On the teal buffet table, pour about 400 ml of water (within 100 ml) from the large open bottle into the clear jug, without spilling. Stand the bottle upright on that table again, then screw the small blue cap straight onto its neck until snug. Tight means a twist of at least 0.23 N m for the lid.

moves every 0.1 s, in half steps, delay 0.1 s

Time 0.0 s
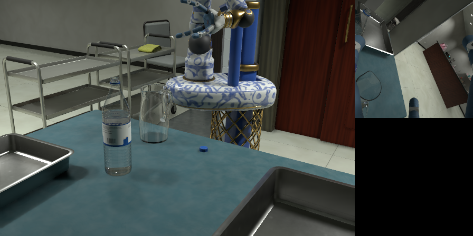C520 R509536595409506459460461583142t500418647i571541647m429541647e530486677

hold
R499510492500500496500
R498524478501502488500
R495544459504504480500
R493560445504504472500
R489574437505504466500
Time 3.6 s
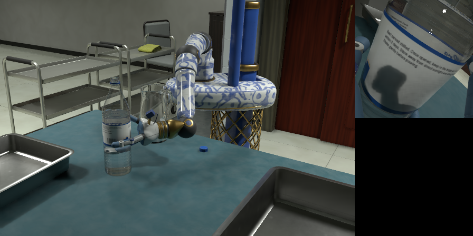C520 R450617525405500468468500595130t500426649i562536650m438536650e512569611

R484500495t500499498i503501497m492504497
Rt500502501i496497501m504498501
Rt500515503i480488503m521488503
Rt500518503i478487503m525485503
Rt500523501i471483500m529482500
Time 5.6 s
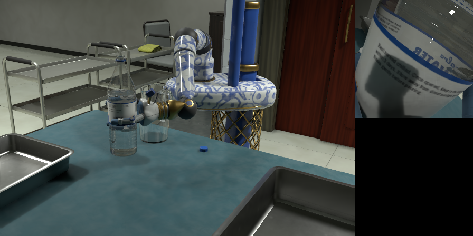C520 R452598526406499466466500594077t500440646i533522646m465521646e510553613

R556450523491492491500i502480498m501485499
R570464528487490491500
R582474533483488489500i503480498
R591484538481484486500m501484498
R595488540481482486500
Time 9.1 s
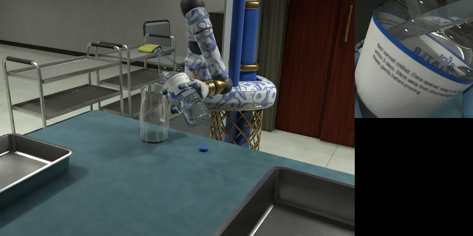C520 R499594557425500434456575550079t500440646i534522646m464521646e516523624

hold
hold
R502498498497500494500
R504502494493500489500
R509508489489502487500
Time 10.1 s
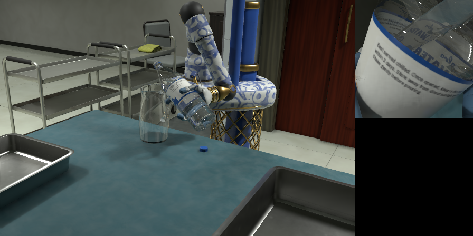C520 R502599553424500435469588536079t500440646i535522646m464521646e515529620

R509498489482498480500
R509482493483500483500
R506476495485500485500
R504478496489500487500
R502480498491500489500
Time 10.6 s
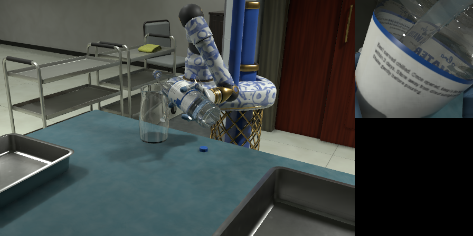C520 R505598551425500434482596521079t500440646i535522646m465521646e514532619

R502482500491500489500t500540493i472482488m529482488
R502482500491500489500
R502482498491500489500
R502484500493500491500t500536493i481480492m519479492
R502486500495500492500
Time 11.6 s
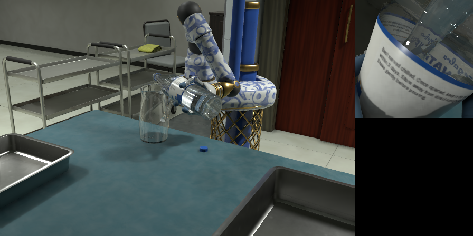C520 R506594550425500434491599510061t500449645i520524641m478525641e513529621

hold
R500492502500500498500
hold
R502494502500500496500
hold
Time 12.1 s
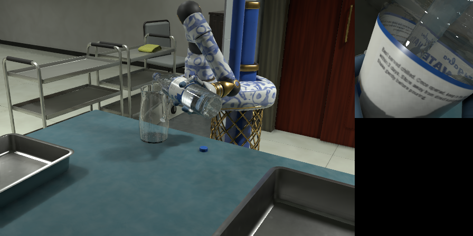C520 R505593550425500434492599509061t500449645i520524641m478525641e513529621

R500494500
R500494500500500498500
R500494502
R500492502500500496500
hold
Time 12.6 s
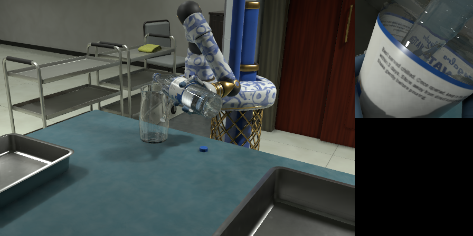C520 R506593550425500434493599509061t500449645i520524641m478525641e513529621

hold
R500494502500500498500
hold
hold
R502494502500500496500
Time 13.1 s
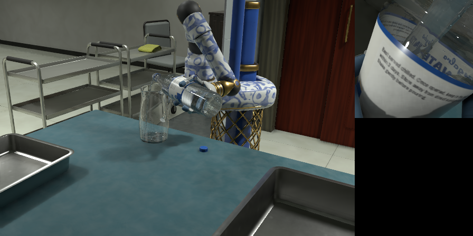C520 R505593550425500434493599508061t500449645i520524641m478525641e513529621

hold
R500492502
hold
hold
R500494500500500496500
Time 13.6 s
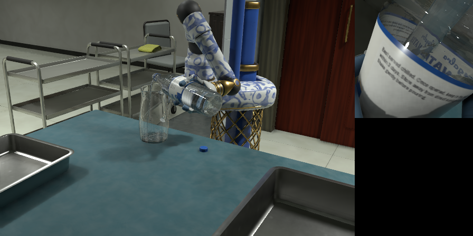C520 R506592550425500434494600507061t500449645i520524641m478525641e512529621

hold
R500492502
R500492502500500498500
hold
hold
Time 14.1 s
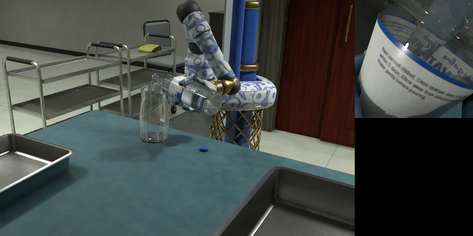C520 R506592549425500434495600507061t500449645i520524641m478525641e512528621

R502494502500500496500
hold
hold
R500494502500500498500
hold
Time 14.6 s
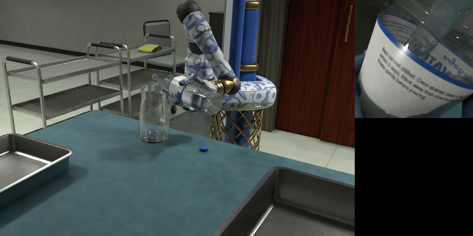C520 R506592549425500434495600506060t500449645i520524641m479525641e512528621

R500494502
hold
R500492502500502496500
hold
R500494502500500498500
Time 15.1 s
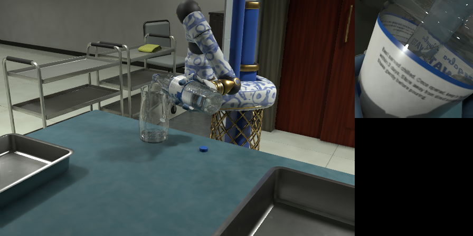C520 R506591550424500435496600505060t500449645i520524641m479525641e512528621

hold
hold
hold
hold
R500494500
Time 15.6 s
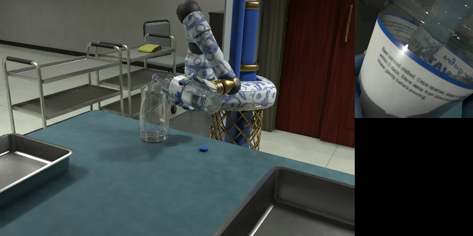C520 R506592550424500435496600505060t500449645i520524641m479525641e512528621

hold
hold
hold
hold
hold
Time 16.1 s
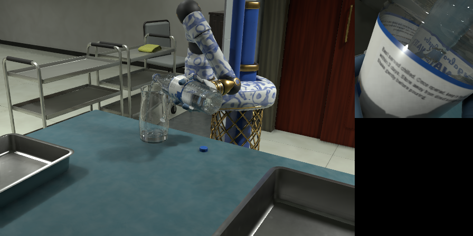C520 R506591549424500435496600505060t500449645i520524641m479525641e512528621

hold
hold
hold
R502494502500500496500
R502492502498500496500
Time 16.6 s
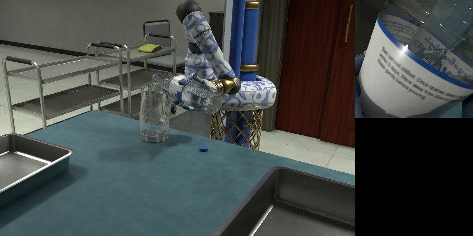C520 R506591549424500435496600505060t500449645i520524641m479525641e512528621

R500490502498500496500
R500490502498500496500
R500490502498500496500
R500490502498500496500
R500490502498500496500
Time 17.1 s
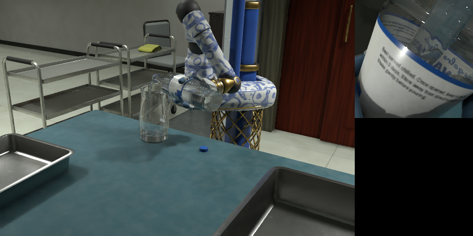C520 R506590550424500435498600502060t500449645i520524641m479524641e512528622

hold
hold
hold
hold
hold
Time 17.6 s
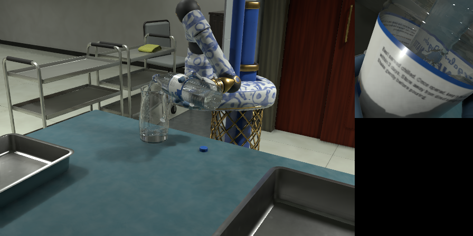C520 R506590550424500435499600501060t500449645i520524641m479524641e511527622

hold
hold
hold
Rt500535492
hold
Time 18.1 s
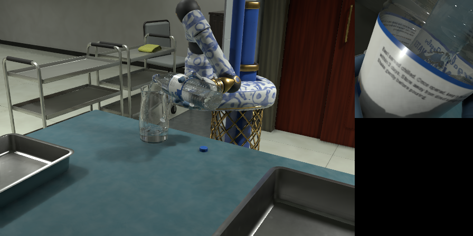C520 R506590550424500435499600501060t500449645i520524641m479524641e511527622

hold
hold
R500494500500500496500
R500492502498500496500
R500490502498500496500
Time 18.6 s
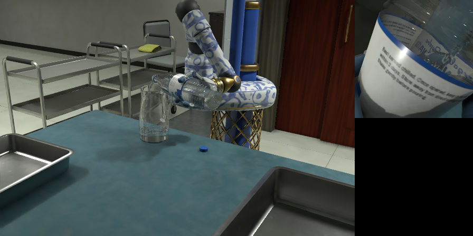C520 R506589549424500434500600500060t500450645i520524641m479524641e511527622

R500490502498500496500
R500490502498500496500
R500492502498500496500
hold
R500494502
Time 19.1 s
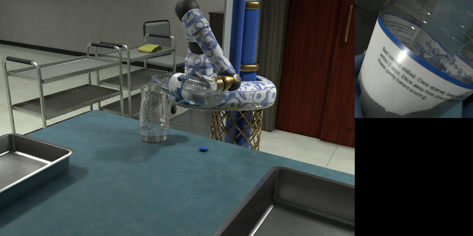C520 R506588550424500434503600497059t500450645i520524641m479524641e511526623

hold
hold
hold
R502498500
R502506500508500503500
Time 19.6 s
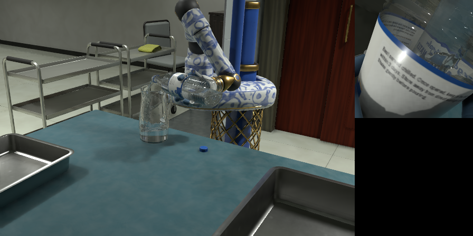C520 R506588550424500434503600497059t500450645i520524641m480524641e511526623

R500514502513500509500
R500520502519500514500
R500526502521500516500
R498530504523500518500
R495530508524500520500
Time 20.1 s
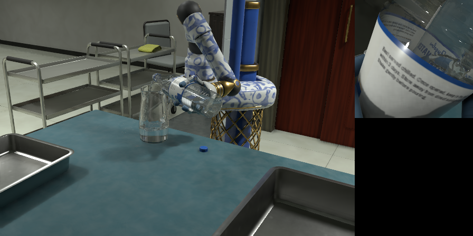C520 R505594550424500435491599511059t500450645i520524641m480524641e513529621

R495526510527500518500
R493524509527500518500
R500502500528498522500
R511480491534498527500
R513472487532500525500
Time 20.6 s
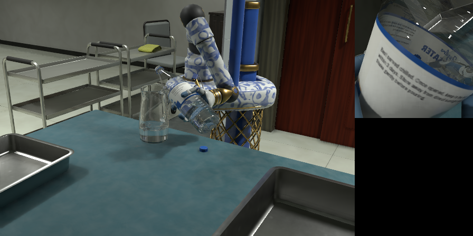C520 R505599550425500434469588536058t500450645i519523640m480524641e516532619

R515474487528500522500
R511476487526500520500
R511474489525500518500
R509476491525500518500
R505478490526500520500
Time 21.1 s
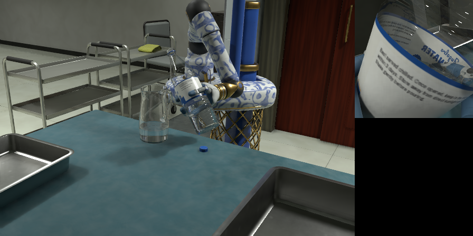C520 R508593547424500435451566557058t500450645i518523640m480524641e521527620

R497486494526502520500e518492504
R486492499526504520500
R478494504527506518500
R469498505525508518500
R465502505524510520500
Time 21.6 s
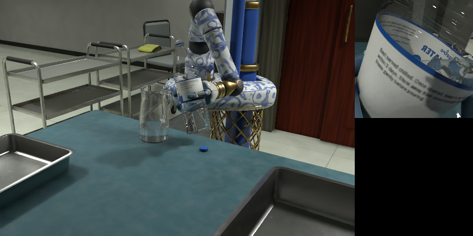C520 R505591546422500438443537573057t500450645i518522640m481524641e524525621

R463506507527510518500
R459510509525512516500
R451516510523514516500
R447530510521514512500
R447538510517514507500
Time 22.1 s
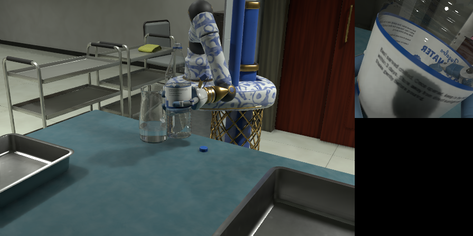C520 R493596548415499447447508585056t500449645i517522640m482523640e523528620

R457546508512512505500
R471550508508508503500
R484552505506504501500
R492548503
R500540502500500498500
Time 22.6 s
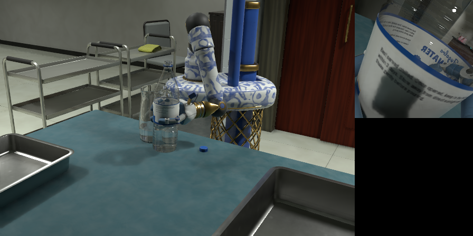C520 R484610549411498454455497589056t500449645i517523640m482523640e521539615

R502530502
R502518502
R500510502
R500502500
hold
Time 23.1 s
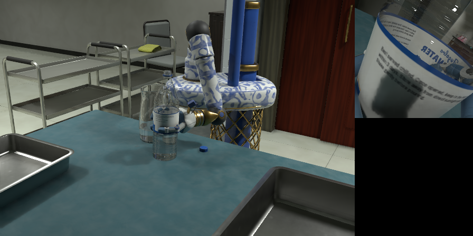C520 R484616550411498454454497589056t500449645i516523640m482522640e521546613

hold
hold
hold
hold
hold
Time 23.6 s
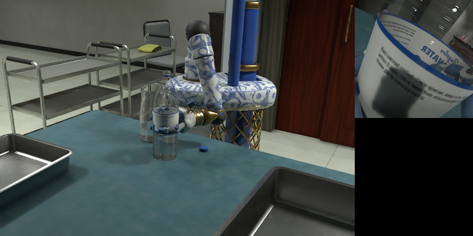C520 R484616549411499454454498589055t500449645i516523640m483522640e521546613

hold
hold
hold
hold
hold
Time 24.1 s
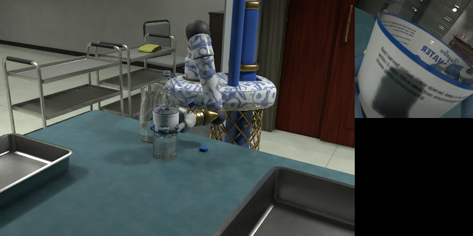C520 R484616549411499454454498589055t500449645i516523640m483522640e521546613

hold
R500502500500502502500t500532495i489486497m512486497
Rt500513503i505496507m496497507
R500502500502500502500t500483505i533512511m467513511
Rt500472501i548518505m452519505
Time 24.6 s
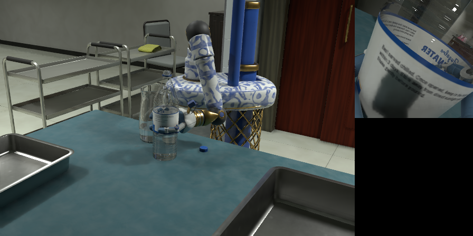C520 R484616550411498455455497589067t500445648i522527645m478527645e521546613

Rt500476498i546514498m454514497
R500500500t500482495i538511490m463511489
Rt500488495i525506490m476506490
Rt500494498i516501493m491500497
Rt500502501i507498497m505496503
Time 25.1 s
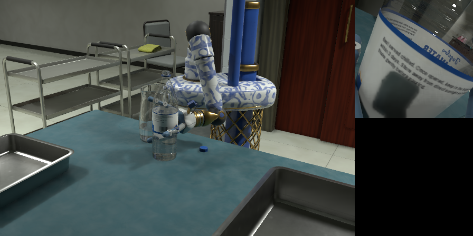C520 R484617550411498454454497589142t500412644i581547642m419546642e521547613

Rt500506502i501496500m510495505
Ri496496502m508497504
Rt500504501i494496503m506498502
Ri493496503m505498502
Rt500502501i493497503
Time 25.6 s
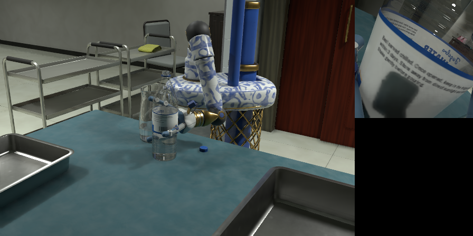C520 R484617550411498454455497589142t500418646i580542642m429542646e521547613

Ri493498503m502498501
R502500500i493498503
R504500504i494498503
R509500509i495498503
R515500511t500499499i496498502m499500500
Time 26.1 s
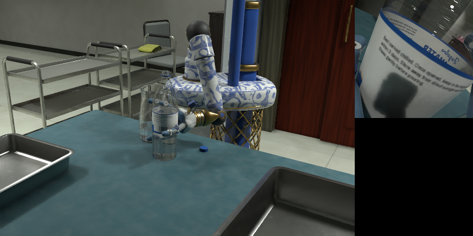C520 R484617550411498454455497589142t500419647i572541646m431540647e522547613

R523500516498500498500
R534498521498502496500t500499500m498501500
R548498526498502496500
R562498531500500496500i501501500
R569498536504496494500i502501500
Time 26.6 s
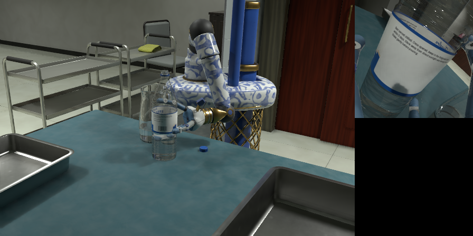C520 R494617556411500454454499589142t500418647i569540647m429541647e525545613

R572496532511490493500
R572498524519484492500t500504500i497498500m504498500
R565502516529474490500t500510500i491495500m509495500
R556506507537468489500t500511499i491495499m509494499
R546508500541466487500t500510500i492495499m508495499
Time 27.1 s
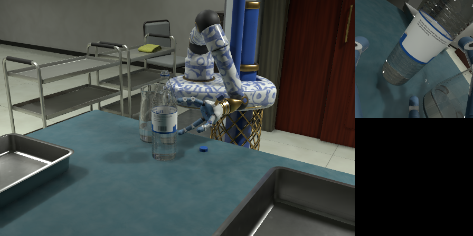C520 R513617562420516442440488579133t500425647i564537648m436537648e530537616

R540512497543466486500t500507500i492495499m508495499
R532514497544464484500t500506500i491495500m510495500
R526512498544464484500t500505500i490494500m510494500
R520512498544464484500t500506500i490494500m510494500
R516512497544464484500t500507500i490494500m510494500
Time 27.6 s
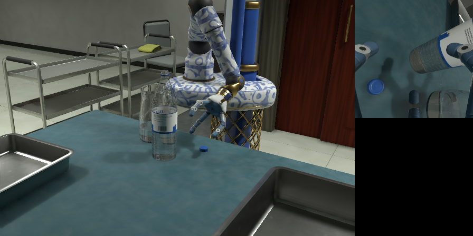C520 R523622561445551433416471546103t500437647i550529647m450529647e523522624

R510512499544464484500t500508500i490494500m510494500
R508512501544464484500t500508500i490494500m510494500
R504510502543464486500t500508500i490494500m510494500
R502508502543464486500t500508500i491495500m509495500
R502508502543464488500t500509500i495498500m505498500
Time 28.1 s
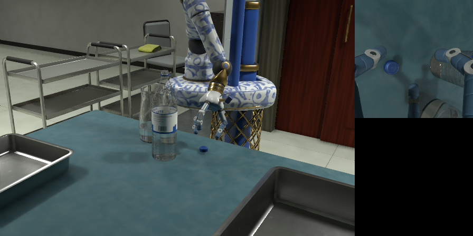C520 R527626562475581448404472503072t500449647i535520647m465520647e513511633

R502508500541464489500t500512500i496498500m504498500
R500508500541462489500t500508500i499500500m501500500
R500508504543460492500t500506498i490494497m510494497
R499510506543460494500t500502500i499499500m501499500
R499510506539464495500t500504499i496498499m504498499
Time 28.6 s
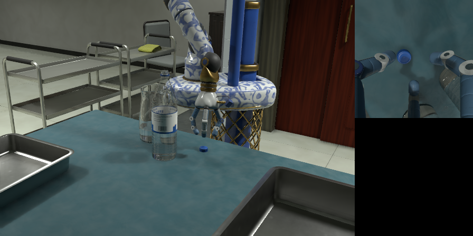C520 R528629564495598479409487462051t500462646i527516646m473516646e499517633

R499508506532470497500t500502501i504502501m496502501
R499504506524480498500
R502502502512490499500
hold
hold
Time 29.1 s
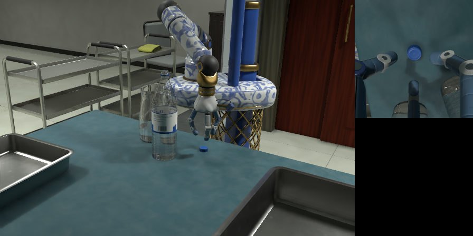C520 R528631565500600500418500443054t500465647i530517646m470517646e493529628

hold
hold
hold
R498500500
hold
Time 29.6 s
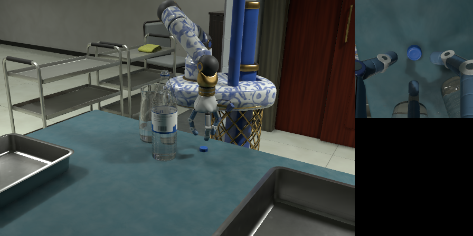C520 R528631565500600500418500443054t500465647i530517646m470517646e493529628

hold
hold
R500516502t500505500i496498500m504498500
R498532504
R496542504t500504499i496498499m504498499
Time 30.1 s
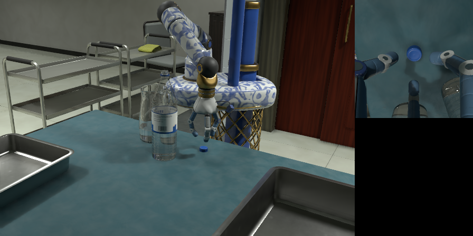C520 R528633566500600500418500443050t500467647i529516646m471516646e493530627

R498546504t500512496i486492495m514492495
R498542504t500503499i497498499m503498499
R498532500t500507498i492495497m508495497
R500524500t500494502i506504503m494504503
R500518500i507504503
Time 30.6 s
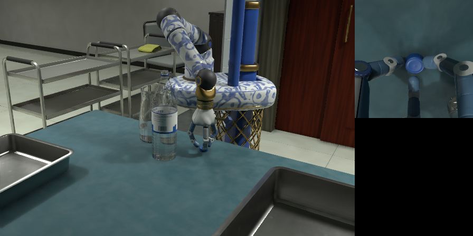C520 R527644566500600500418500443030t500476645i519511643m481511644e493536625

R500510502i508504504
Ri505503502m495503502
R500506500t500496502i505503502
Ri506503502m494503502
Rt500496502
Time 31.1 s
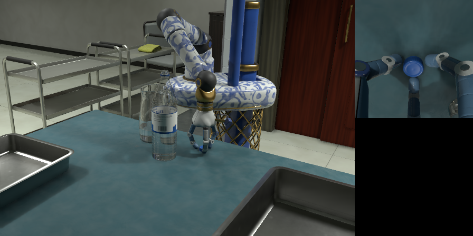C520 R527645566500600500418500443039t500472646i523514646m477513646e493537624

R500502500i506503502m494503502
R500498500t500495501m494503502
hold
Rt500499500
Rt500505499i498499500m502499500
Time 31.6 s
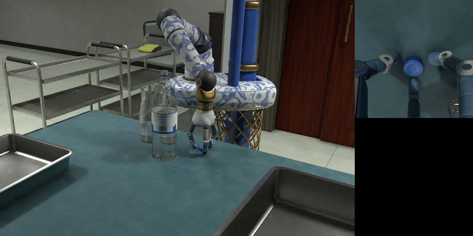C520 R527644566500600500418500443048t500467647i528516647m473516647e493537624

Rt500507499i495497499m505497499
Rt500506499i494497499
Rt500505500i494497500m505497500
Rt500505500i495497500m504498500
Rt500504500i495497500m504498500
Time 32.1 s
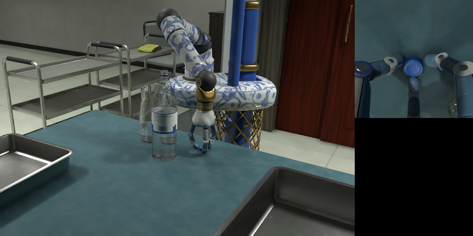C520 R527644566500600500418500443035t500476647i522513647m478513647e493537624

Rt500505500i495497500m505497500
Rt500505500i495497500
Rt500503499i495497498m505498498
Rt500509496i487492493m512493494
Rt500514493i480488488m519489489
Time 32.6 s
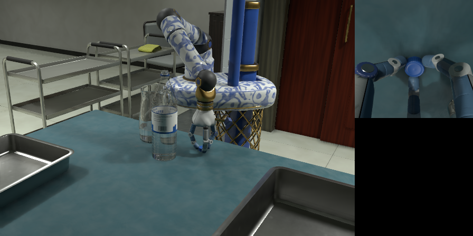C520 R527644566500600500418500443028t500479647i519511647m481511647e493537624

Rt500516492i479488488m520489488
Rt500515492i480489489
Rm519490490
hold
hold
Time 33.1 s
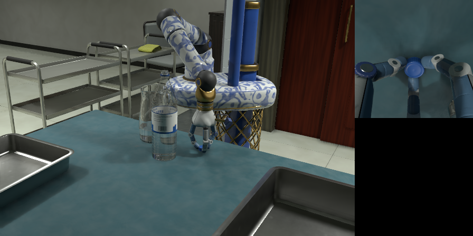C520 R527644566500600500418500443025t500480646i518511646m481510646e493537624

R500494500
R500482500e500482500
R500468502e500466500
R500462502e500460498
R500470500e500470498
